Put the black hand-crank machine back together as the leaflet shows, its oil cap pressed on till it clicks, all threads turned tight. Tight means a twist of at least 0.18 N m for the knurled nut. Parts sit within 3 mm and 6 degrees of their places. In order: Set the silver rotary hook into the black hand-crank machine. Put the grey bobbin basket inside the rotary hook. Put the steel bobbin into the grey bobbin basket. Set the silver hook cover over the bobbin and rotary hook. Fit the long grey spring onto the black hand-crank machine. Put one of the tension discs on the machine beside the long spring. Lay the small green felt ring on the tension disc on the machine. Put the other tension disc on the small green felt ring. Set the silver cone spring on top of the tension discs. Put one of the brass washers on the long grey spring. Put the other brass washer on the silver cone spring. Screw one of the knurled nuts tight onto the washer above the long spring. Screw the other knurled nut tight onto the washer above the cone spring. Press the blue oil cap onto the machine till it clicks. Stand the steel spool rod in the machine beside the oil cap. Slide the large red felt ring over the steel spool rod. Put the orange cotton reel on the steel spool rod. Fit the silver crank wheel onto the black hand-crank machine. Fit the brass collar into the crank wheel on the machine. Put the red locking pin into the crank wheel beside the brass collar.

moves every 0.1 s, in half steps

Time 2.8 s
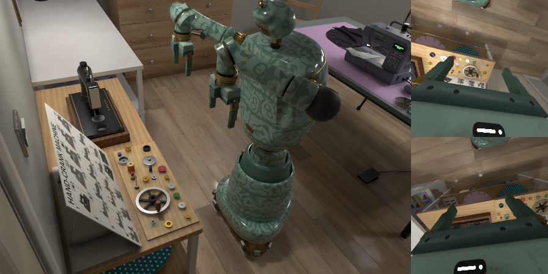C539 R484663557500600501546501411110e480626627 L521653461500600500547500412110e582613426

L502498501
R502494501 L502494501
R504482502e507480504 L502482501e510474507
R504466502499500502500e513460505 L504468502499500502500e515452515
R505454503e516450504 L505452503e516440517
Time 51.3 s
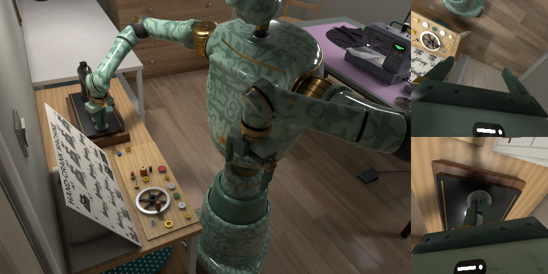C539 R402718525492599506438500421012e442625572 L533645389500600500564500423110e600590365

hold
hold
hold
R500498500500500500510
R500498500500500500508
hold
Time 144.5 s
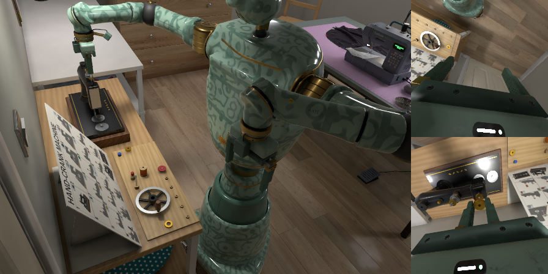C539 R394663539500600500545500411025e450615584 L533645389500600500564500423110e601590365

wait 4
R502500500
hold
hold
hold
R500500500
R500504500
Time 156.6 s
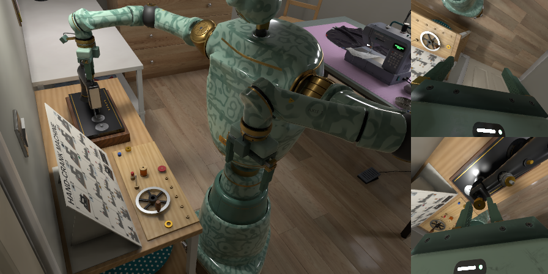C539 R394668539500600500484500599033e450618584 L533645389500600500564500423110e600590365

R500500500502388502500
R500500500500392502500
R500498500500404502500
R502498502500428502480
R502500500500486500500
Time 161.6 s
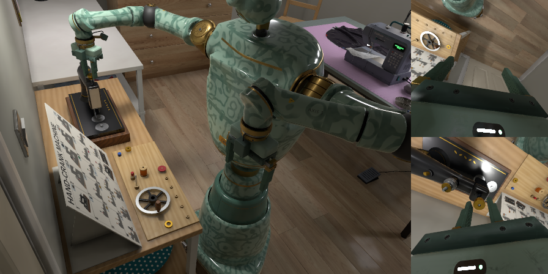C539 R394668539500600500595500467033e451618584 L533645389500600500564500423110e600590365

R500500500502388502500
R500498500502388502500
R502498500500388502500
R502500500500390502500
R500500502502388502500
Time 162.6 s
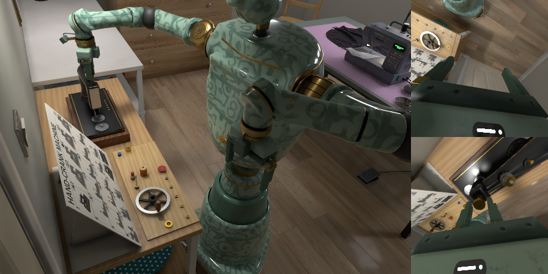C539 R394668539501600500484500599033e450619584 L533645389500600500564500423110e600590365

R500500500502390502500
R500498500502390502500
R502498500500404502500
R502500502500428502480
R500500502500486500500
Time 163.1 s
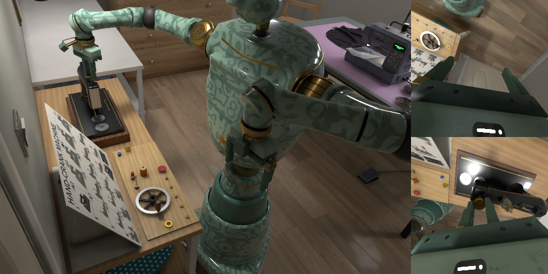C539 R394668539500600500417500556023e451619584 L533645389500600500564500423110e600590365

R500500500500544498500
R500500500498584498500
R500500500498604498500
R500500500498612498500
R500500500498612498500
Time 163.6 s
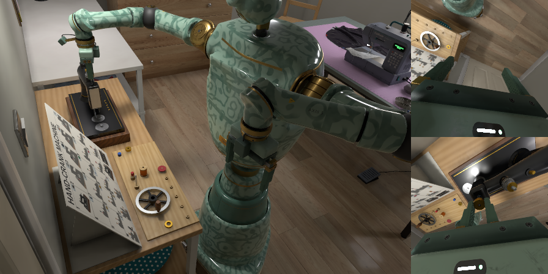C539 R395668539500600501487499599023e450619584 L533645389500600500564500423110e600590365

R500498500498612498500
R500498500498612498500
R500498500498610498500
R500498500498610498500
R500498500498612498500
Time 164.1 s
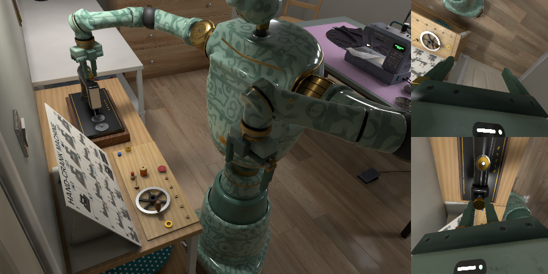C539 R394668539500600500578499563023e450619584 L533645389500600500564500423110e600590365

R500500500498612500500
R500498500498612500500
R500498500498612498500
R500498500498612498500
R502498500498612498500
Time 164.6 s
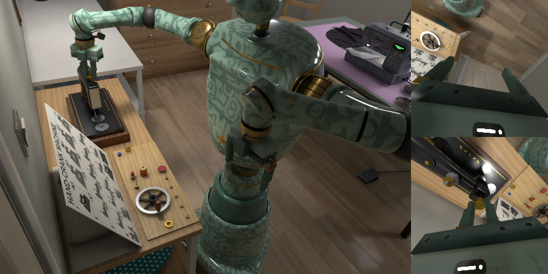C539 R394668539500600500594500465023e450619584 L533645390500600500564500423110e600590365

R502498502498610498500
R502500500496612497500
R502498500496612497500
R502498500498610498500
R502500500499612496500
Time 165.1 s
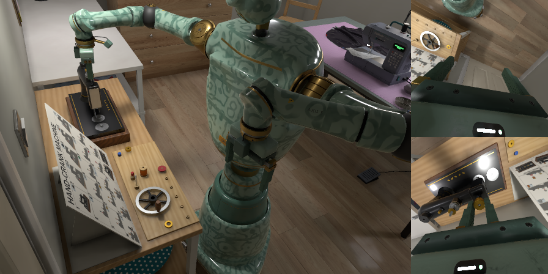C539 R394668539499600501529501404023e451618585 L533645390500600500564500423110e600590365

R502500500496612497500
R502500500496612497500
R502500500496612497500
R502498500496612497500
R502498500498608498500
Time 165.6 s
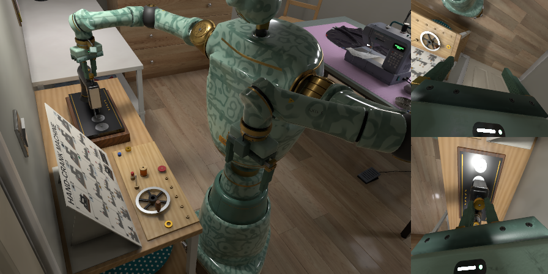C539 R394668539500600501425500434023e451618584 L533645389500600500564500423110e600590365

R502498500498596498500
R502498498498576500500
R502498498498546500500
hold
hold
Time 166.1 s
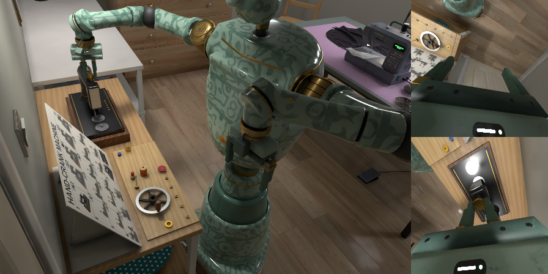C539 R394668539500600501403500474023e451618584 L533645390500600500564500423110e600590365

hold
R502498500500468500510
R502498500500436500500
R500500500500412502500
R500500500500398502500
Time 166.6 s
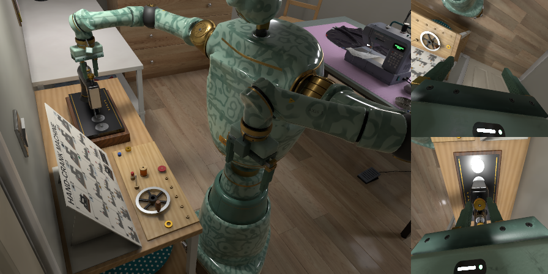C539 R394668539500600500427500431033e451618584 L533645389500600500564500423110e600590365

R500498500502390502500
R500498500502388502500
R500500500502386502500
R500500500500388502500
R502500500500390502500
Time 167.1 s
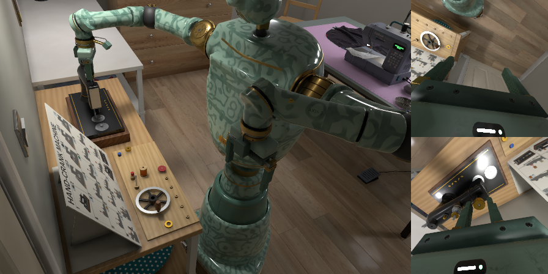C539 R394668539500600499521499402033e451618585 L533645389500600500564500423110e600590365

R502500500502388502500
R502498500502388502500
R500498500502388502500
R500500502502388502500
R500500500502388502500e500496502
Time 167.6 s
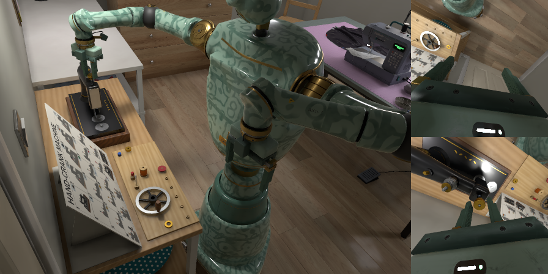C539 R394668539500600500595500469033e451619584 L533645389500600500564500423110e600590365

R500498500502390502500
R500498500502388502500
R502500500502388502500
R502500500502388502500
R502500502500388502500
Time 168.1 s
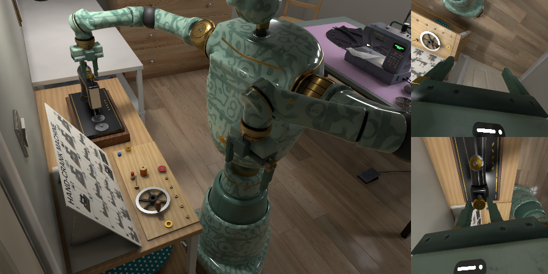C539 R394668539500600500576500565033e451619584 L533645389500600500564500423110e600590365

R500500500500388502500
R500498500502388502500
R500498500502388502500
R502500500502388502500
R502500502500388502500
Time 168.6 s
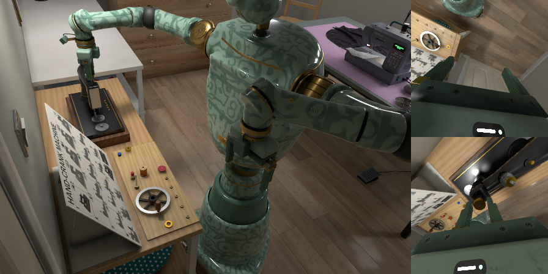C539 R395668539500600500483500598033e450619584 L533645389500600500564500423110e600590365

R500498502500388502500
R500498500502392502500
R500500500502404502500
R500500500500428502480
R502498500500486500500
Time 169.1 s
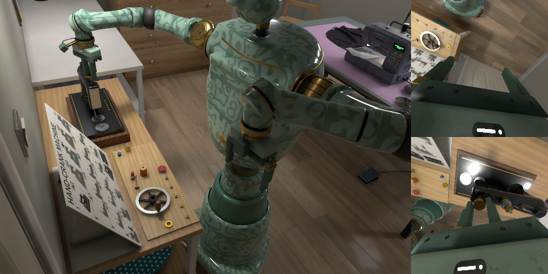C539 R394668539500600500418500557029e450620584 L533645389500600500564500423110e600590365

R502498500500544500500
R502498500498584498500
R502498500498602498500
R502498500498610498500
R502498500498612498500
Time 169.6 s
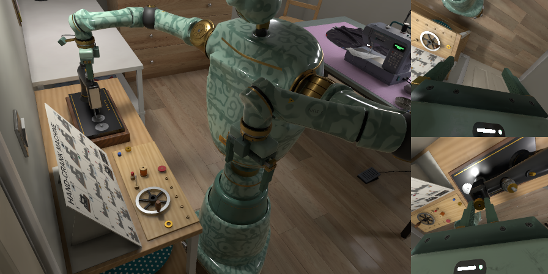C539 R394668539500600501485499599023e450619584 L533645389500600500564500423110e600590365

R502498500498612498500
R502498500498612498500
R502498500496612497500
R502498500496612497500
R502498500498612498500
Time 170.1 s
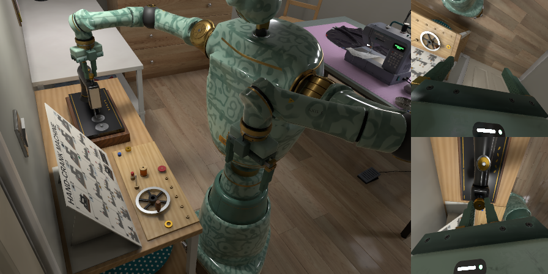C539 R394668539500600500577500564023e451619584 L533645389500600500564500423110e600590365

R502498500498612498500
R502498500498612498500
R502498500498612498500
R500498500498612498500
R500498500498612498500
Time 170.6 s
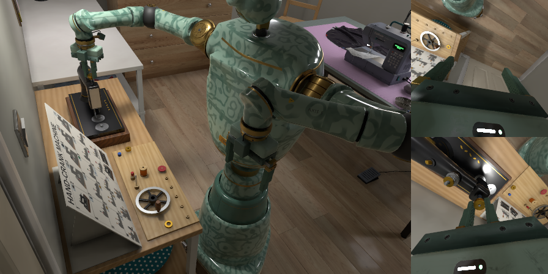C539 R394669539499600500594501466023e451618585 L533645390500600500564500423110e600590365

R500498500496612497500
R500498500496612497500
R502498500498610498500
R500498500498612498500
R500498500496612497500
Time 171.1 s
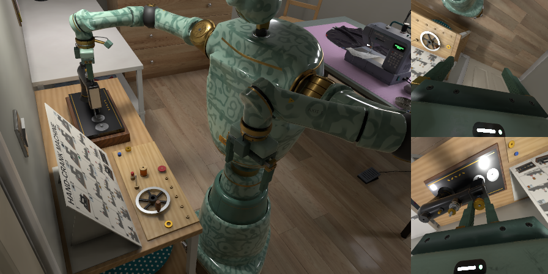C539 R394669539499600501519501402023e451618585 L533645389500600500564500423110e600590365

R500498500496612497500
R500498500496612497500
R500498500498612498500
R500498500498612498500
R500498500498610498500
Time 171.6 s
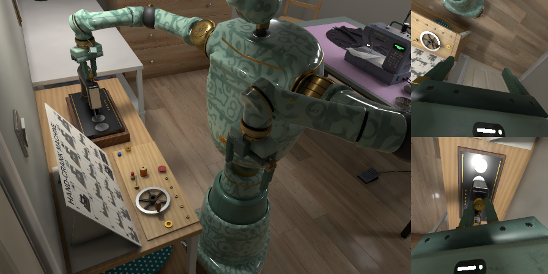C539 R394669539500600501433501426023e450618584 L533645389500600500564500423110e600590365

R500498500498596500500
R500498500498576500500
R500498500498546500500
hold
hold
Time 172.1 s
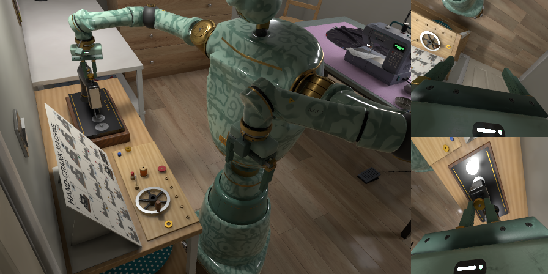C539 R394669539500600501404500473023e450618584 L533645389500600500564500423110e600590365

hold
R500498500500472502510
R500498500500442502500
R502500500500418500500
R502500500500404500500
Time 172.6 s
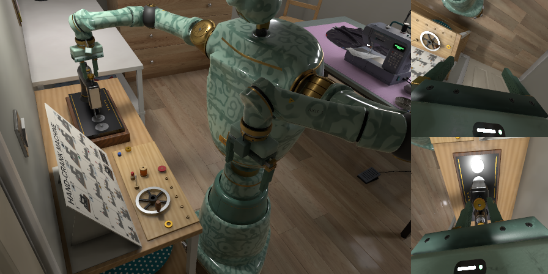C539 R394669539500600500425500434033e451618584 L533645389500600500564500423110e600590365

R500500500500398502500
R500500500502398502500
R502500500502398502500
R502498500502396502500
R500498500500396502500
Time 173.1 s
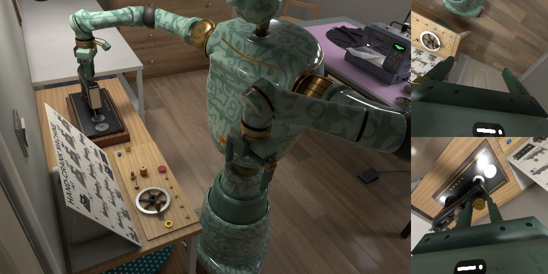C539 R394669539500600500501500400033e451618585 L533645389500600500564500423110e600590365

R500500500502396502500
R500500500502396502500
R502498500502396502500
R502498500502398502500
R502500500502398502500
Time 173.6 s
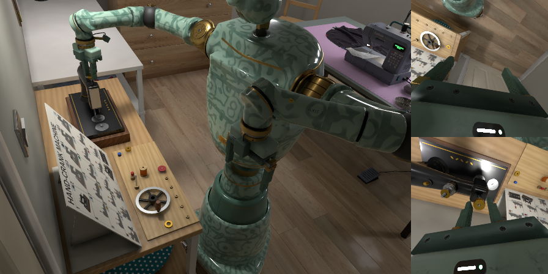C539 R394668539499600500587500451033e451618585 L533645389500600500564500423110e600590365

R500500500500398500500
R500500500500396500500
R500500500502398502500e498494502
R502498502501398504500
R502496502500396502500
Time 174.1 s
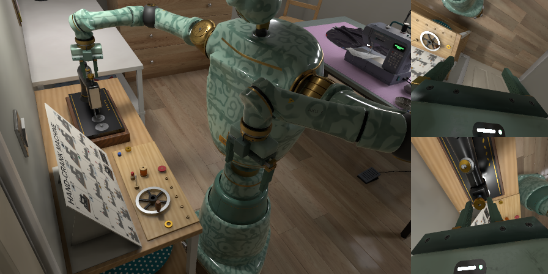C539 R395668539500600500591500542033e451618585 L533645389500600500564500423110e600590365

R502500500502400502500
R500500500502412502500
R500500500502434502480
R500498500500486500500
R500498500498542500500
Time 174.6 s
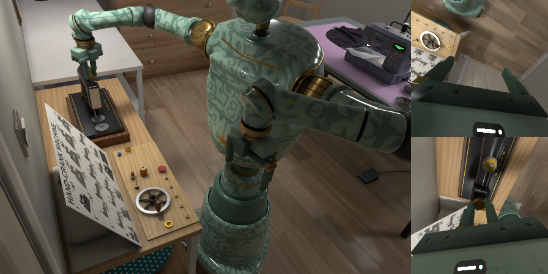C539 R394669539500600500561500580023e451618584 L533645389500600500564500423110e600590365

R500498500498580498500
R500498500498598498500
R500498500498604498500
R500498500498606498500
R500498500498606498500
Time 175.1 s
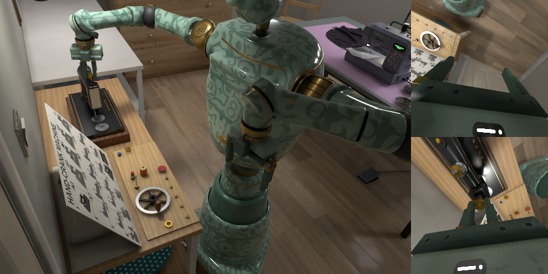C539 R394669539500600500600500501023e451618584 L533645389500600500564500423110e600590365

R502498500498602498500
R502498500498590498500
R502498500498576498500
R502498500498558498500
R502498500498546498500
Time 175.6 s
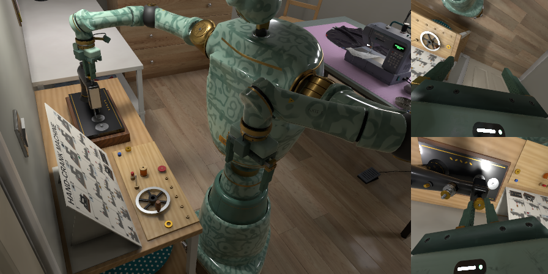C539 R394669539499600500577500436023e451618585 L533645389500600500564500423110e600590365

R502498500498542498500
R502500500500540498500
R502500500500530498500
R502498500500486500500
hold
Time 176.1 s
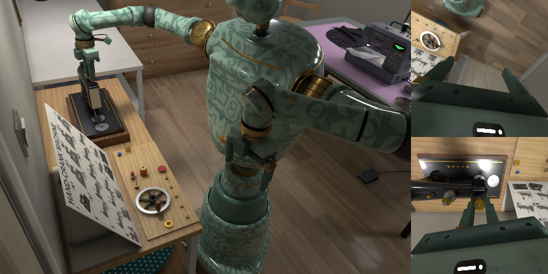C539 R394669539500600500568500426023e451618585 L533645389500600500564500423110e600590365

hold
hold
hold
R500498500500498500510
R500498500500498500508
hold
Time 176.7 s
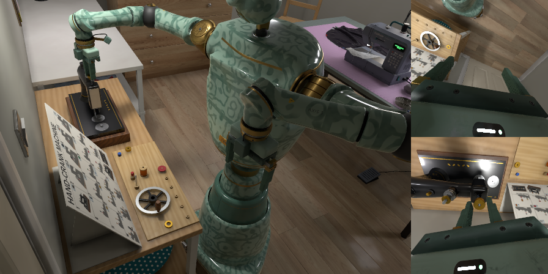C539 R394668539500600500569500427031e451618584 L533645389500600500564500423110e600590365

hold
R502494500500500500506
R502480500
R510468489500502500500
R526462469500506500500
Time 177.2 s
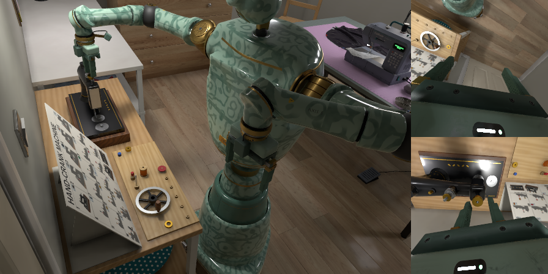C539 R396664537500600500568500427037e450618584 L533645390500600500564500423110e600590365

R544470445500508500500
R558484427500510500500
R567508422500510500500
R566532426498510498500
R561560439498510498500
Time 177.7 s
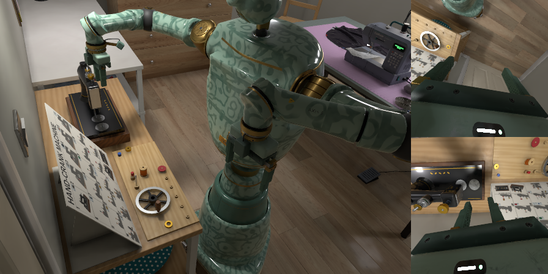C539 R411665519499600500561500421037e448620581 L533645389500600500564500423110e600590365

R550582458500510498500
R542594471500510500500
R537600477498510500500
R537602479498510500500
R535600480498510500500
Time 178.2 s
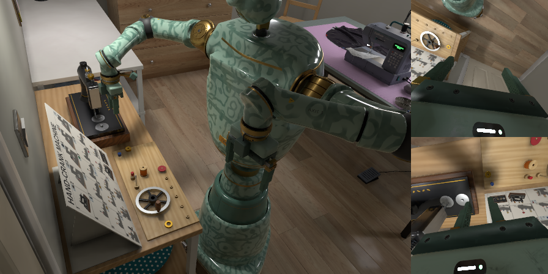C539 R422692512499600500553500415037e447628579 L533645389500600500564500423110e600590365

R535600480498510500500
R537600481500510500500
R535600482500508500500
R533600482500506500500
R526594487500504500500
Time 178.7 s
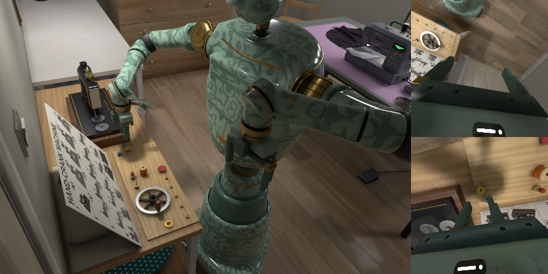C539 R431719507500600500547500412037e448641575 L533645389500600500564500423110e600590365

R515580492
R506558497
R502534500
R500518500
R500510500
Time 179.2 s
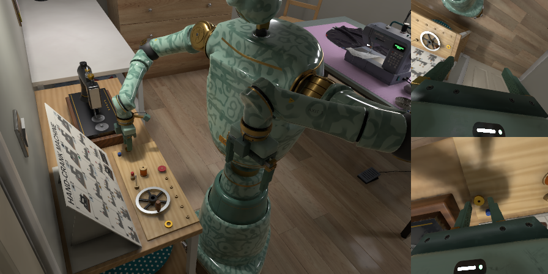C539 R433731506500600500547500412037e450649571 L533645389500600500564500423110e600590365

R500504500
hold
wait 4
R500508500
R500514502
R500516502
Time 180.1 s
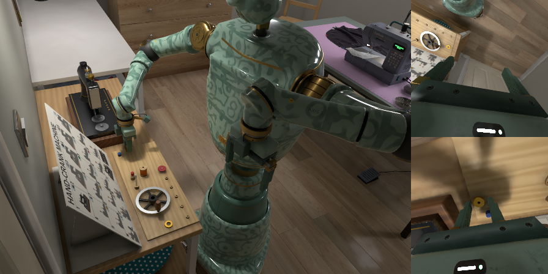C539 R433732506500600500547500412037e450650571 L533645389500600500564500423110e600590365

R500514502
R500510502
R500506500
hold
R502500500
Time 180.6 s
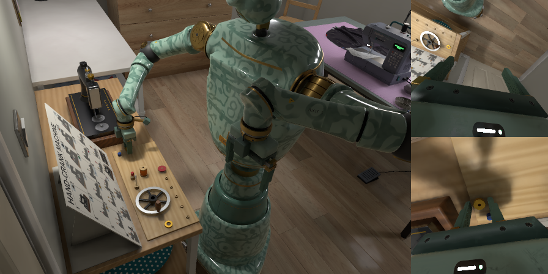C539 R433735506500600500547500412037e450651570 L533645389500600500564500423110e600590365

R502498500500502500479
hold
hold
hold
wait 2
R500488500
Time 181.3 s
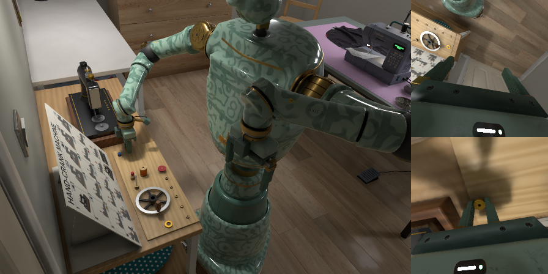C539 R433735506500600500546500411025e450651570 L533645389500600500564500423110e600590365

R500470500
R500444502
R497420504
R491406507
R482398512
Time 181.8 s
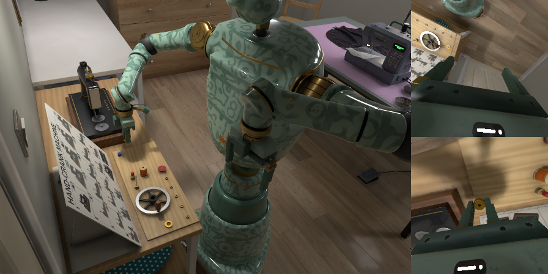C539 R432719507499600500546500411025e448643574 L533645389500600500564500423110e600590365

R472398516
R465398518
R465400520
R465400520
R463400519500498500500
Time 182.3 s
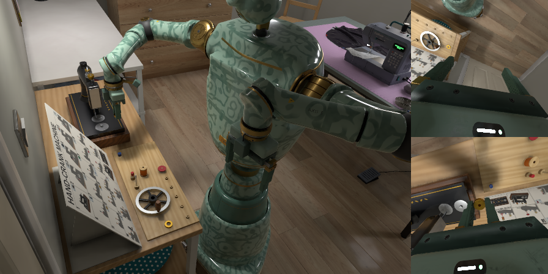C539 R423692511499600500546500411025e447629579 L533645389500600500564500423110e600590365

R463400521
R462402525
R460408529
R454416542
R448426556
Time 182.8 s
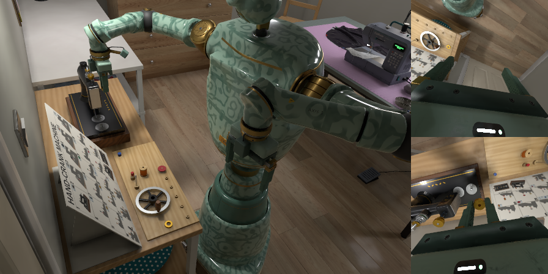C539 R412667519500600500546500411025e448621581 L533645389500600500564500423110e600590365

R444444569
R441462577
R440480585
R442490589
R442496589
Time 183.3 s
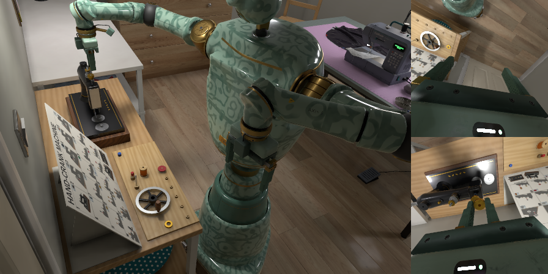C539 R396657540500600500546499411025e451616585 L533645389500600500564500423110e601590365

R444502587
R454514571
R469526548
R482528526
R495520509
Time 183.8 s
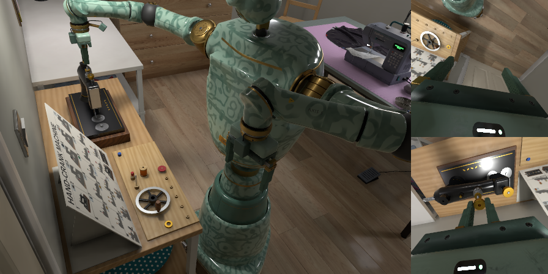C539 R386661555500600500546499411025e451616585 L533645390500600500564500423110e601590365

R500512502
R500506500500502502500
hold
hold
hold
R502500500
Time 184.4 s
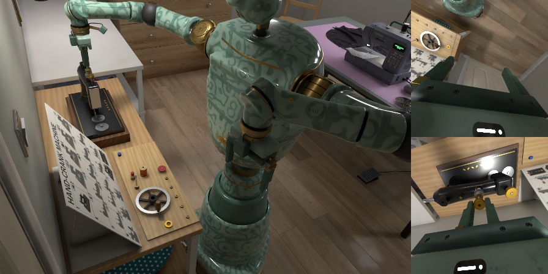C539 R386663556499600500546500411025e452616586 L533645389500600500564500423110e600590365

hold
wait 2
R500502500
R502504500
R502506500
R502508502
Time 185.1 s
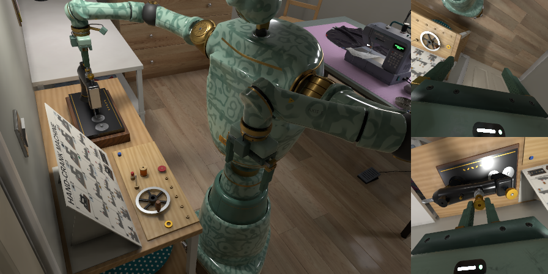C539 R386664556499600500546500411025e452616586 L533645389500600500564500423110e600590365

R502508502
R502508502
R500508500
R500510500
R500508500
